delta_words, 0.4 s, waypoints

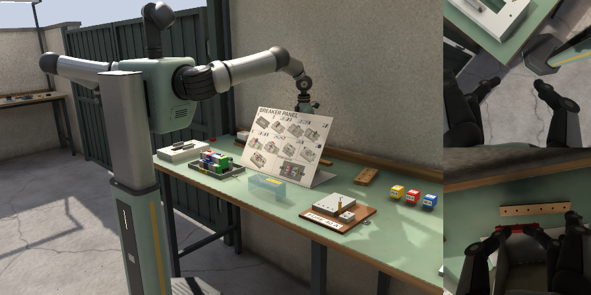R 372 467 1695, 0 100 -1, 58 -1 -82, 17, tips 0 -18 143, 23 85 142, 0 16 145, -23 84 143. L -527 470 1823, 47 88 -11, -26 2 -97, 58, tips 0 39 145, 23 -103 129, 0 -37 147, -23 -103 129. Base. Camera 603, -2 29 96, 100 6 0

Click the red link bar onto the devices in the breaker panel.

R up 3 near 1 tipaway 0 close 15t500529484i500493503m500455469r500505497 L up 2 tipaway 0 open 1t500500500i500501500m500500500r500500501 B500499500
